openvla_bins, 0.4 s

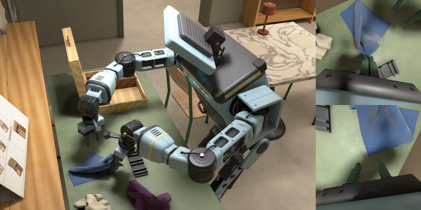R -295 166 1577, -2 80 60, -72 40 -57, 45. L -173 236 1481, -36 65 67, 33 -58 75, 2. Base. Camera 1192, 3 -78 -62

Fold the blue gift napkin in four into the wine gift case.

128 155 134 132 114 118 104 128 128 128 128 128 128 4 128 128 128
